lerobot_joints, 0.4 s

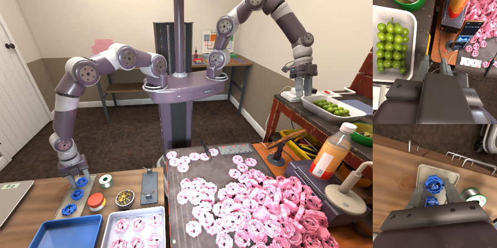R joints 67 69 19 67 1 25 -76, 241 -610 685, 1 -1 -100, -14 99 -1, 46. L joints 36 9 27 97 43 35 -85, 467 372 1018, 48 -14 -87, -27 -96 1, 30. Torso joints 684. Base. Camera 877 -391 1303, -76 35 -54, 42 91 0
{"right_j1.pos": 66.9, "right_j2.pos": 68.6, "right_j3.pos": 18.6, "right_j4.pos": 67.3, "right_j5.pos": 0.8, "right_j6.pos": 25.0, "right_j7.pos": -75.9, "right_grip.pos": 49, "left_j1.pos": 35.9, "left_j2.pos": 9.3, "left_j3.pos": 26.9, "left_j4.pos": 96.9, "left_j5.pos": 43.2, "left_j6.pos": 35.5, "left_j7.pos": -85.1, "left_grip.pos": 32, "t1.pos": 684.2, "forward.pos": 0.0, "left.pos": 0.0, "turn_left.pos": 0.0}

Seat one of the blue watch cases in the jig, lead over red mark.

{"right_j1.pos": 66.1, "right_j2.pos": 60.7, "right_j3.pos": 20.2, "right_j4.pos": 73.7, "right_j5.pos": 0.7, "right_j6.pos": 24.9, "right_j7.pos": -73.5, "right_grip.pos": 47, "left_j1.pos": 35.9, "left_j2.pos": 9.4, "left_j3.pos": 26.9, "left_j4.pos": 96.9, "left_j5.pos": 43.3, "left_j6.pos": 35.5, "left_j7.pos": -85.1, "left_grip.pos": 32, "t1.pos": 684.2, "forward.pos": -0.1, "left.pos": 0.2, "turn_left.pos": 0.0}
